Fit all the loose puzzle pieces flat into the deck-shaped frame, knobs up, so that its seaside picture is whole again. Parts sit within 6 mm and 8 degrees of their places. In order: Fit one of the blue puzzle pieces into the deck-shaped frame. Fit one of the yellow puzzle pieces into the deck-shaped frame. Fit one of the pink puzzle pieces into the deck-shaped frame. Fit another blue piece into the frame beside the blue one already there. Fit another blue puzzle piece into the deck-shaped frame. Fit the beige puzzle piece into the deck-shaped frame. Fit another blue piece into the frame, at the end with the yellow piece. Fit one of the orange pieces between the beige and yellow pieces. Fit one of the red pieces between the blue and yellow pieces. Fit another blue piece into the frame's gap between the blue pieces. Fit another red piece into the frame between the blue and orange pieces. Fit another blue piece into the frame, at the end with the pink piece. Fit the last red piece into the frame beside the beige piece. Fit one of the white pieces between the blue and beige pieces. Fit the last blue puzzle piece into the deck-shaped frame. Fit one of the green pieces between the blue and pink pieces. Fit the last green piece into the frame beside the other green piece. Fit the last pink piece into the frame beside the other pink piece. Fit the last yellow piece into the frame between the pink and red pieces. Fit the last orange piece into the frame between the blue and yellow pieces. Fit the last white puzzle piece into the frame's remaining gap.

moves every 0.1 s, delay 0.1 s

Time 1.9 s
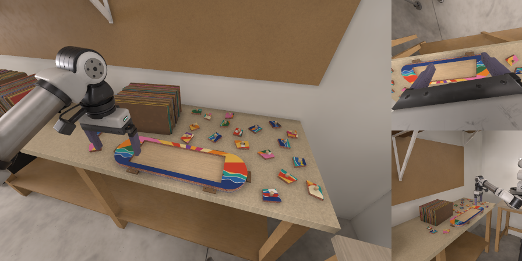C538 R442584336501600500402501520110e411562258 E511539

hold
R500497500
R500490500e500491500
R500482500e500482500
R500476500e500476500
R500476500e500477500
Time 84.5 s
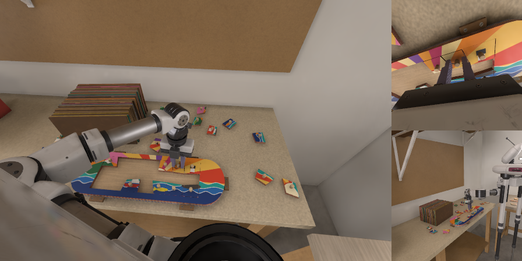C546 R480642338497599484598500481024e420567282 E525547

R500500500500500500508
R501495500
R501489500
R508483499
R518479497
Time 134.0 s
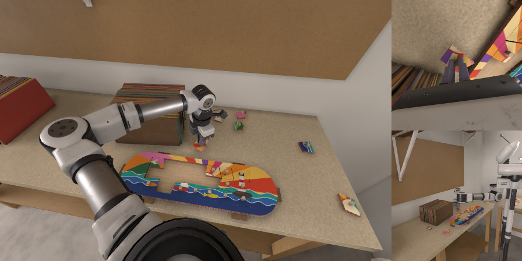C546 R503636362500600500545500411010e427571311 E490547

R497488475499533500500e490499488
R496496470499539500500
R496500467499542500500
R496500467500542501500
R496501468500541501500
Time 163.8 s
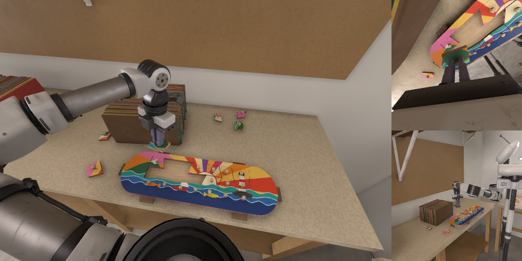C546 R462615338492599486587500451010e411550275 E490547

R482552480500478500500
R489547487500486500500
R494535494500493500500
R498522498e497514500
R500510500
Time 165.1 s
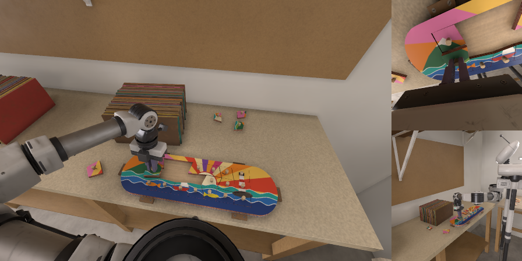C546 R457638332496599484596500473010e406560269 E490547

R500504500
R500505500
R500505500
R500505500
R500504500
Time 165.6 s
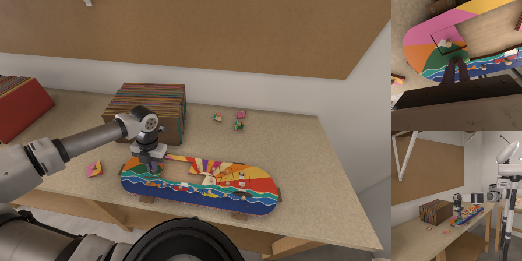C546 R457640332496599484596500473010e406562269 E490547

R500504500
R500504500
R500504500
R500503500
R499503500
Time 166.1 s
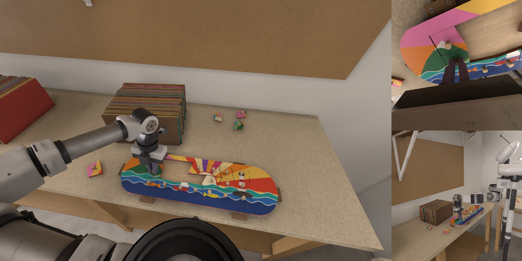C546 R457642332496599484596500473010e406562270 E490547

R500500500
hold
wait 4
R499500500500500500514
hold
hold
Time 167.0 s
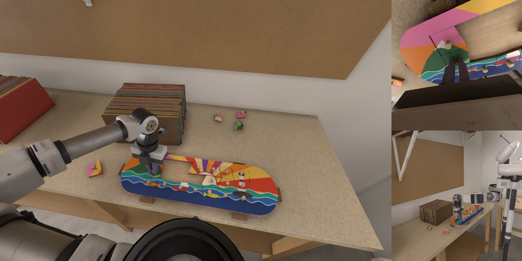C546 R456642332496599484596500473016e406562269 E490547

hold
R501498500500500501508
R501492500
R502484501500501500500
R506473503500503499500
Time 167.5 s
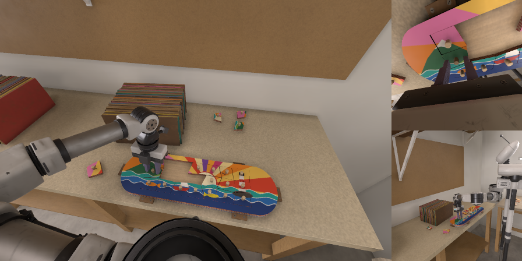C546 R457638332495599484596500472032e406560269 E490547

R513465506500507500500
R525463511501514500500
R537467517501521499500
R547475523501528499500
R554484527502533499500
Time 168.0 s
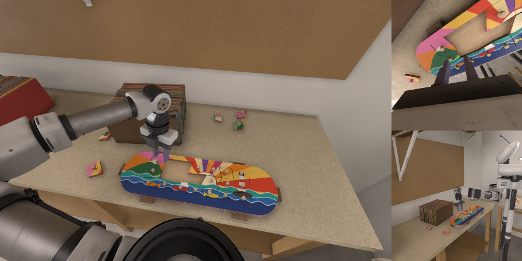C546 R469623337493599487587500451032e410554277 E490547

R558492530502535498500
R559497533502535497500
R557503535501536497500
R556508537501536498500
R554512539501536497500
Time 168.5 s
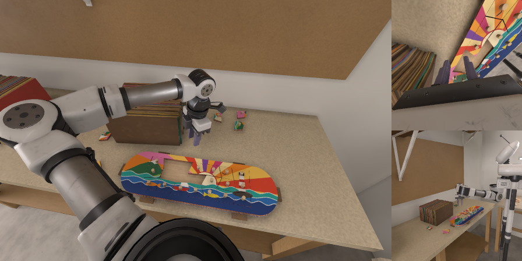C546 R501621355491599496536499407032e429556310 E490547

R553514541501536497500
R550514543501536497500
R549514545501536497500
R547514547500535496500
R545514549500535497500
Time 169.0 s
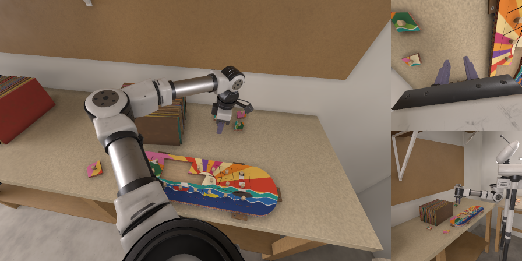C546 R525627374494600500479499402032e447563326 E490547

R543514550500535497500
R540515548500533497500
R533517541499528498500
R524519532500521499500
R514516520500513499500
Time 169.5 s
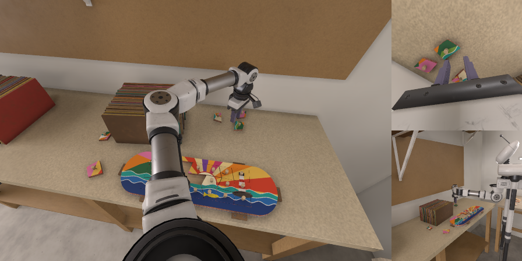C546 R546636398499600500428499431032e477573339 E490547

R505512511501506499500
R500506505
hold
R499501500
hold
R500501499
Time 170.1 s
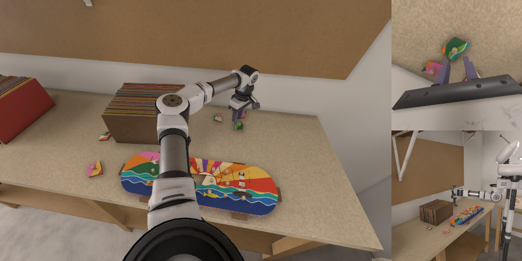C546 R548640401500600501424500435032e480575340 E490547

R502502497
R505505495
R507510493
R508513492
R506512493
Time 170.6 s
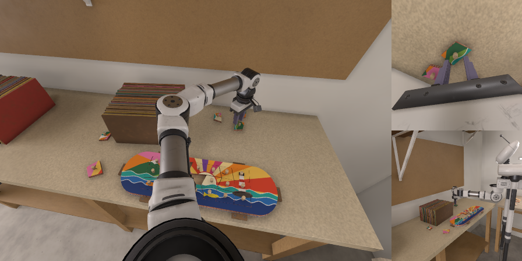C546 R550643398500600501424500435032e480576340 E490547

R504508496500500500468
hold
hold
R499500500
hold
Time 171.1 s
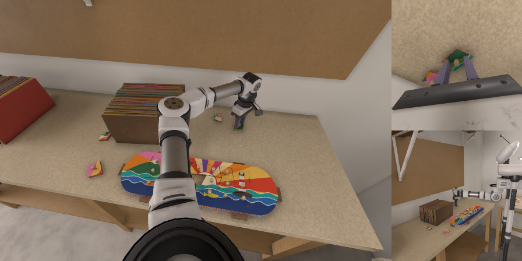C546 R551645397500600501424500435025e481577340 E490547

hold
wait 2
R500498500
R500492500
R499484499
R495474496500497500500
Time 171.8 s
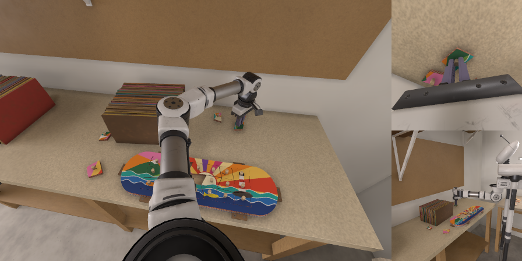C546 R551644397500600501424500435010e480577340 E490547

R488468490499493500500
R477469480499486500500
R465474470500480500500
R455481461500474500500e443488481
R449487456499470500500
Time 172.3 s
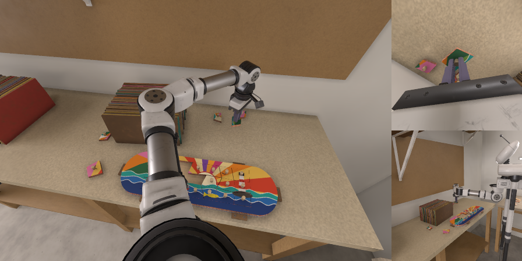C546 R540629388500600501440501420010e462567334 E490547

R446490454499468500500
R446489453499468500500
R446489453499468500500
R446490454499468500500
R446493454499468500500
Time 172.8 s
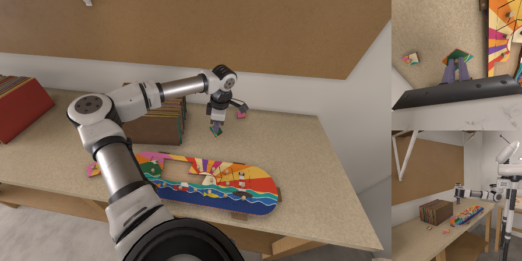C546 R513623365500600501492501400010e432561315 E490547

R447496454499469500500
R447502454499469500500
R448510455499469500500
R450518457499470500500e467507437
R454524460499473500500
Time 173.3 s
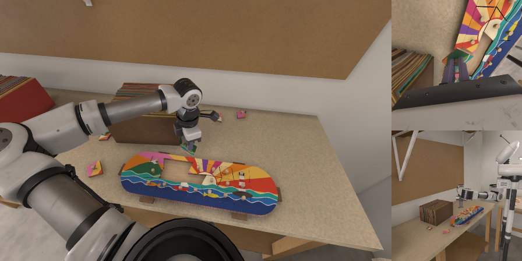C546 R489623344500600500541500409010e415559291 E490547

R463528468500478500500
R473527477500484501500
R485523487500491501500
R494516495500496500500
R498508499
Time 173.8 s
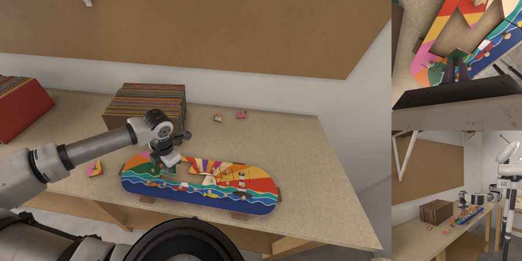C546 R471637329500600500570500428010e405565268 E490547

R500502500
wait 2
R500500500
R500501499
R500503499499500501500
R500504499
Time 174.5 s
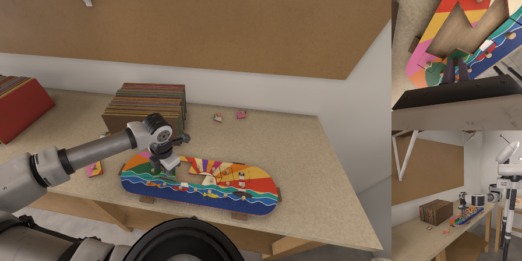C546 R471638329500600500570500429010e405565268 E490547

R500504500
R500504500
R499505500
R499505499
R498504499
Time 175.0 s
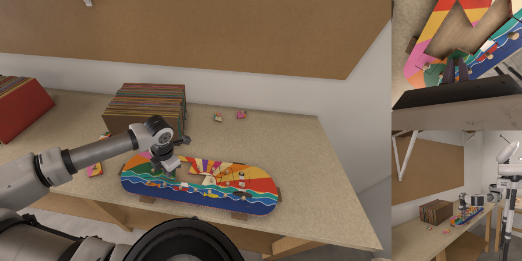C546 R471640329499600499570500429010e405566268 E490547

R499504499
R499504500
R500504500
R500503500
R500500500
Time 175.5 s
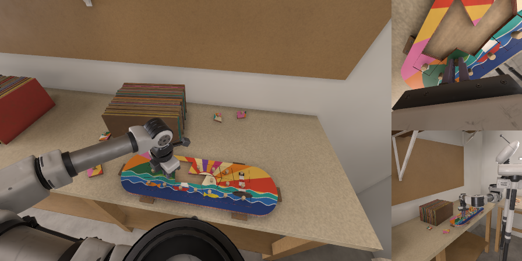C546 R471642329499600499570500429010e405567268 E490547

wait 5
R500500500500500500514
hold
hold
hold
hold
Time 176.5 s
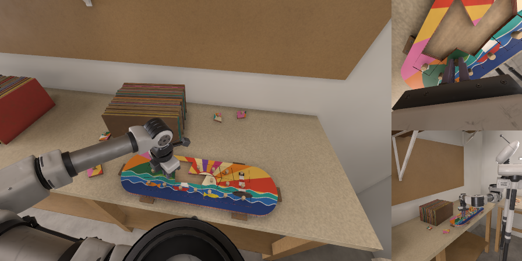C546 R471642328499600499570500429017e405567268 E490547

hold
R501497500500501500508
R501490501
R505481506500504500500
R512472513499510500500
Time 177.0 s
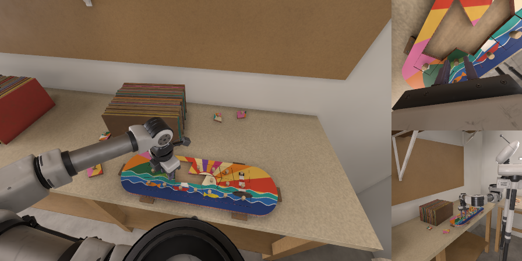C546 R471639329499600499569500428032e406565269 E490547

R521466522499518501500
R530464531498525503500
R538469539498530504500
R543477544498534504500
R545487547499537503500
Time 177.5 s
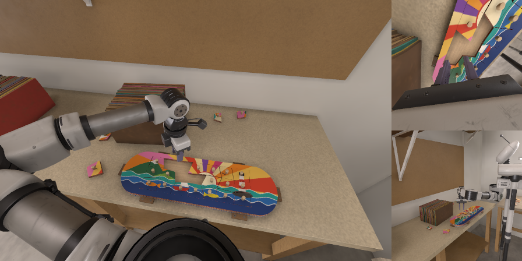C546 R485623343495600498536500407032e417557294 E490547

R546497549500539504500
R547505549501539504500
R548509550501539504500
R548511550502540504500
R548511551503540504500
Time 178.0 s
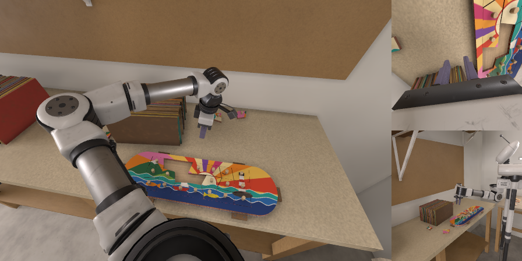C546 R509623368488599503468499405032e441559322 E490547

R547512551503540504500
R547512551504539503500
R547512551504539503500
R547511551505540502500
R548511551505540501500
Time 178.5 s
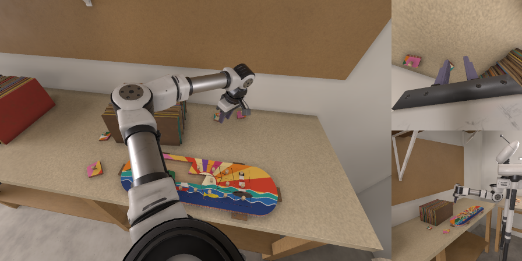C546 R532628391488598516418499443032e461563334 E490547

R547512551505539501500
R543514547505536501500
R536516540505531500500
R525515530504523499500
R514513518503513499500
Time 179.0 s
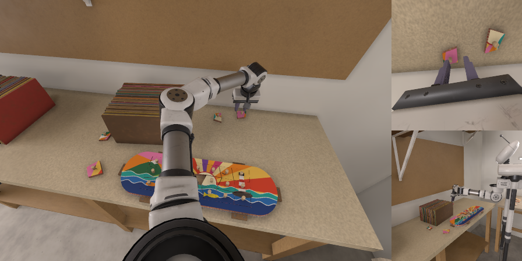C546 R555635414500597526400499504032e485571340 E490547

R506510509502506499500
hold
hold
hold
hold
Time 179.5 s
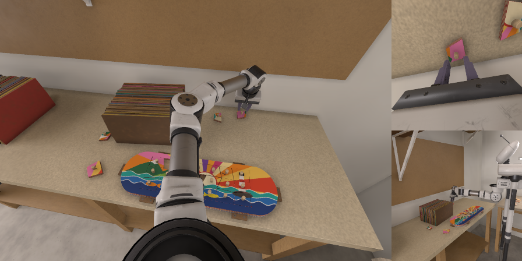C546 R559639419505596528401500517032e490575340 E490547

R499503501
R499506501
R499511501
R500513501
R500512501
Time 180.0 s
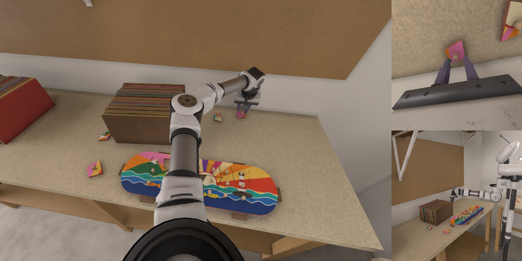C546 R559642419505596528401500517032e490577341 E490547

R500508500500500500468
R500504500
hold
hold
hold
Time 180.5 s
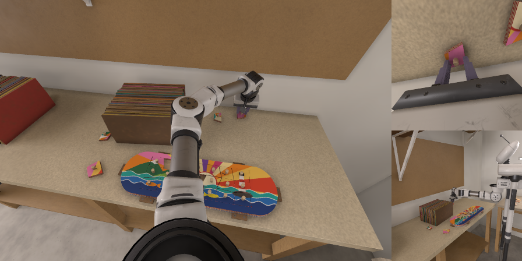C546 R559645419505596528401500517024e490578341 E490547

hold
R500499500
R500493500
R499485500
R497476497500496500500
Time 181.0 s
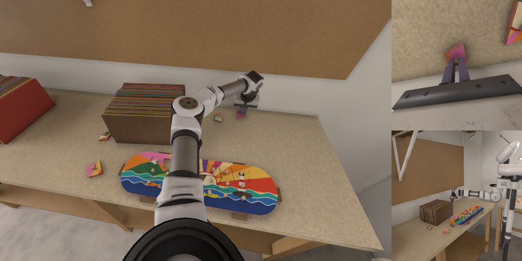C546 R559643419505596528401500517010e490576340 E490547

R495470492500490500500
R490471485500480500500
R484477478500470500500
R479485471499461500500
R476490467499455500500e487490498
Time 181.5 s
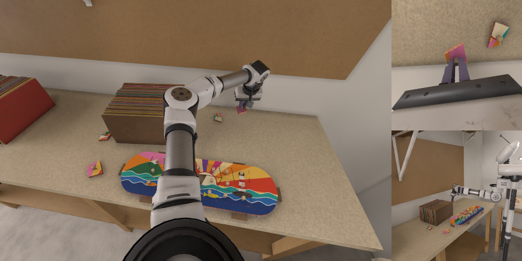C546 R554630412496596529401500484010e483567339 E490547

R474493465499452501500e487493497
R474494465499452501500e489491497
R473494466499452500500e488492497
R474493466500451500500
R473493466500451500500
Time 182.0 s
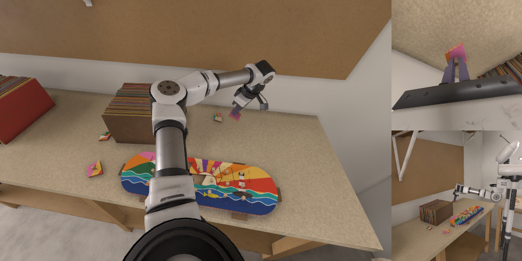C546 R540626395476596516446500416010e476563338 E490547

R473493467499452500500
R471494468499452500500e478487492
R471494468499451500500e476483490
R471493469499451500500
R471493470499451499500
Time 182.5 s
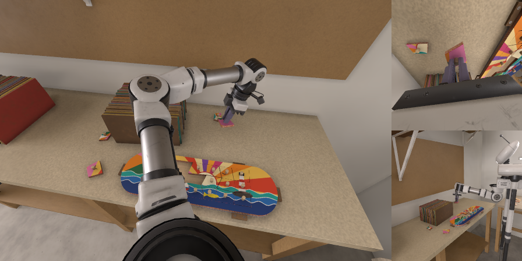C546 R526623378472596492528500404010e464557333 E490547

R469493471500452499500
R469493472500452500500
R468493473499452500500
R468494474499451500500
R467495475500451500500e455496466
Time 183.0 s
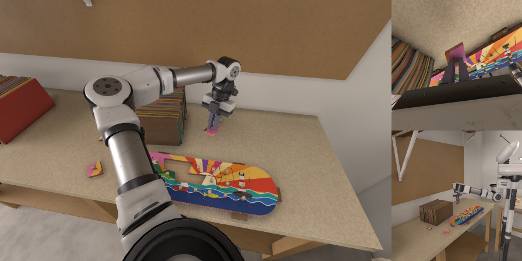C546 R510619364488596474591500458010e443553322 E490547

R467495475500452500500e455498462
R466497476499452499500
R466498478499452500500
R465500478500452500500
R465500479500453500500
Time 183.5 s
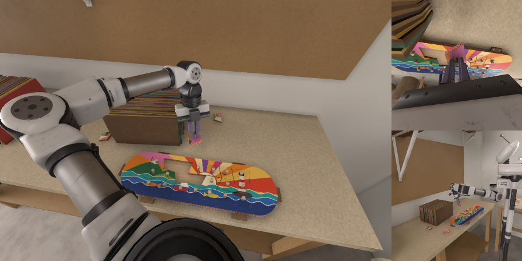C546 R493617352512596474591500541010e422550299 E490547

R465502479500454500500
R466506481500456500500e476498444
R471515484499461500500e480505452
R476526487499469500500
R484536492500479500500
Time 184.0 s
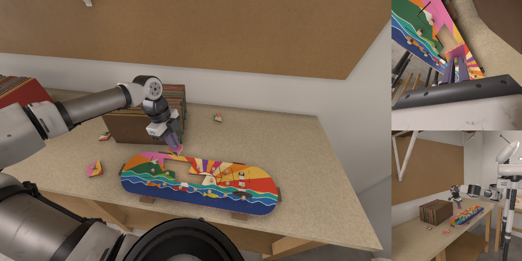C546 R476621343527596489537500593010e410549273 E490547

R490539495500488500500
R495532498500494500500
R498522499500497501500
R500511499
hold
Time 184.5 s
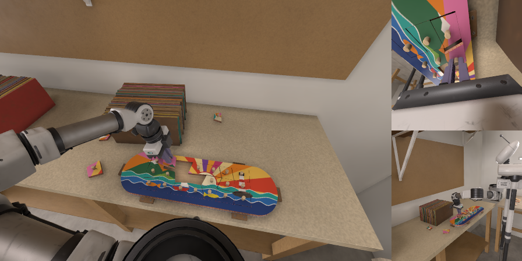C546 R472637341528596494521500598010e409554271 E490547

hold
hold
hold
R501501500500500499500
R501502500
R501503500
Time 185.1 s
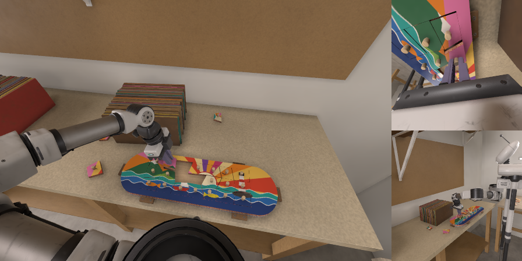C546 R473637341529596494521500598010e408554271 E490547

R500504500
R500505500
R499505501
R498504502
R498504502
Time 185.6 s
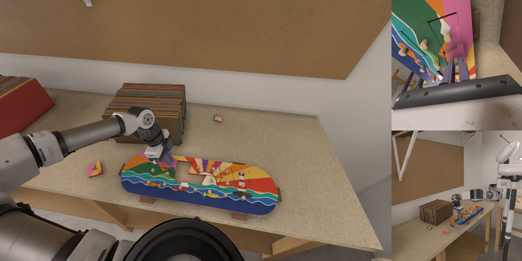C546 R472640341529596494521500598010e408555272 E490547

R499504502
R500500500500500500500
R500499501
hold
hold
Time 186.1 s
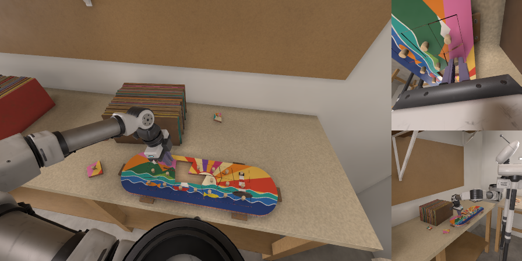C546 R472640341529595493521501598010e408556272 E490547

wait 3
R500501501501499500500
R500504501
R500505502
R500504501
hold
hold
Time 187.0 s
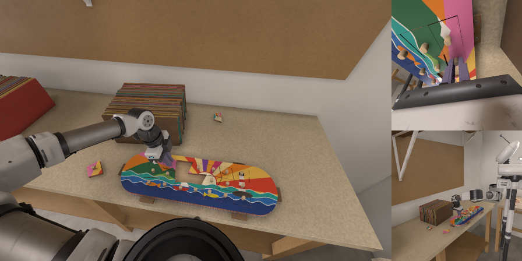C546 R472641341529596494520500598010e408556272 E490547

R500500500
hold
hold
hold
R500500500500500500514
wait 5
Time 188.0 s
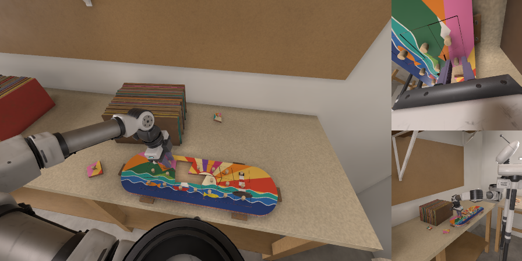C546 R472641341529596494520500598024e408556272 E490547

R500499500500500500508
R500494501
R497488501500501500500
R488482499500503501500
R475479498501505503500
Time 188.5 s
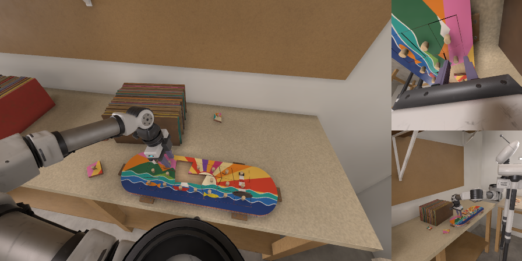C546 R471638341529596494521500598032e408554270 E490547

R458483496501508505500
R443490494502511507500
R433496493502513508500
R429499493503514508500
R427500493503514508500
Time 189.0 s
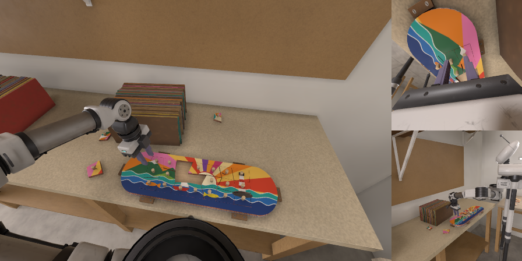C546 R449632339519598493535500594032e407550260 E490547

R427501493504514508500
R428502493504514508500
R433504493504514507500e497510480
R444509494504511506500
R458514496503508505500
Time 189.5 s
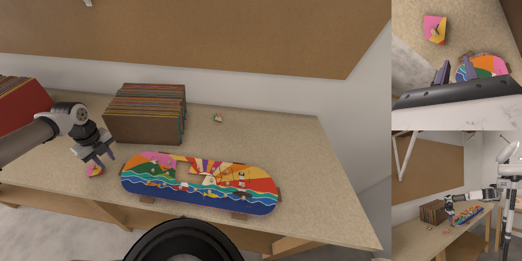C546 R409633335504600498559500581032e406554247 E490547

R476516498502505503500
R490514500
R497508500501501501500
hold
R500501500
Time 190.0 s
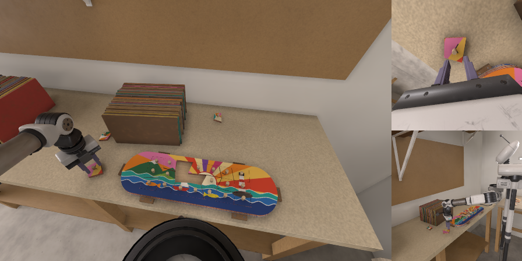C546 R400639334500600500564500577032e405557246 E490547

hold
hold
hold
R498501502
R496504504
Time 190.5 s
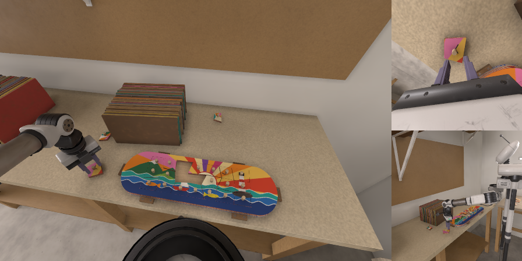C546 R400640335500600500564500577032e405557246 E490547

R493509506
R491512507
R493511506
R496508504500500500468
R498504501
